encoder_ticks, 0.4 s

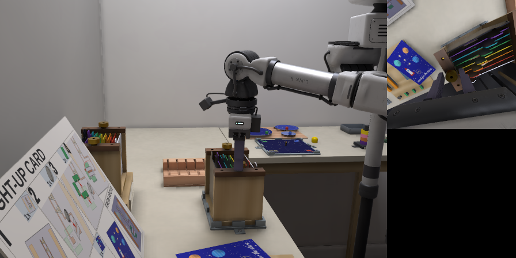R joints -106 89 80 129 84 98 155, 515 248 166, 0 -1 -100, 4 -100 1, 35. Torso joints 654. Base. Camera 455 1110 454, 19 -95 -24, -98 -19 1
839,3065,2962,3510,3001,3160,3812,35,654,0,0,2048

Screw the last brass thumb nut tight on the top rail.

836,3071,2974,3513,3002,3146,3519,35,657,0,0,2048
